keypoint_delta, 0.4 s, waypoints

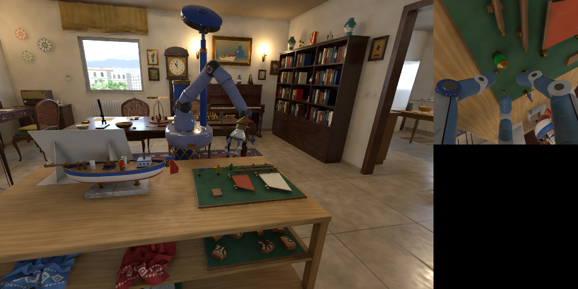R 100 409 1094, -29 87 -39, -48 -49 -73, 34, tips 0 -25 146, 21 13 146, -22 12 146. Base. Camera 507, 1 31 95, 100 -2 0

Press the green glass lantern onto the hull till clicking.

R507526503500498495504502501t500501499i500500499m501500500 B500500500
